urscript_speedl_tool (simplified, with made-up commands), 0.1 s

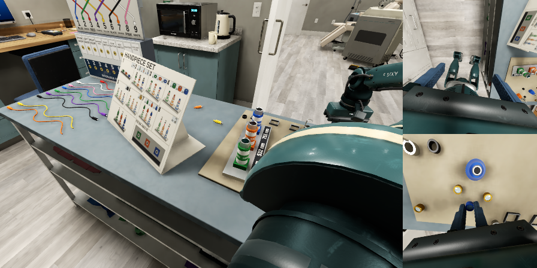R 464 407 507, 1 100 1, -98 1 18, 19. L -241 53 129, 0 100 0, 68 0 73, 110. Base. Head -47 38. Camera 455, 0 62 79, 100 0 0

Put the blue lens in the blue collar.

right: speedl(in_tool([-0.023, 0.200, -0.091, -0.03, 0.00, -0.54]), a=5)
right: rq_move(225)
left: speedl(in_tool([0.000, 0.000, 0.000, 0.00, 0.00, 0.00]), a=5)
left: rq_move(0)
set_base([0.000, 0.000, 0.00])
set_head([0.00, 0.00])
